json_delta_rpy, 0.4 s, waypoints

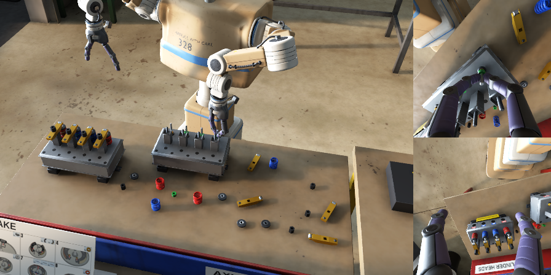R 324 -306 299, 0 0 -100, 0 100 0, 126, tips 0 -74 146, 0 74 147. L 311 193 136, 0 0 -100, 41 91 0, 2, tips 0 9 146, 0 -9 146. Base. Camera 1304 674 1142, -65 -34 -68, -47 88 1

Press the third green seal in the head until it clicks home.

{"right": {"position": {"x": -0.2, "y": -0.6, "z": -0.1}, "rotation": {"roll": 0.0, "pitch": -0.1, "yaw": 0.0}, "thumb": {"thumb_x": 0.0, "thumb_y": 0.1, "thumb_z": 0.0}, "index": {"index_x": 0.0, "index_y": -0.1, "index_z": 0.0}}, "left": {"position": {"x": -0.7, "y": -0.6, "z": -11.2}, "grip": 0.00, "thumb": {"thumb_x": 0.0, "thumb_y": -10.1, "thumb_z": -4.5}, "index": {"index_x": 0.0, "index_y": 13.8, "index_z": -6.6}}, "base": {"forward": 0.0, "left": -0.1, "turn_left": 0.0}}
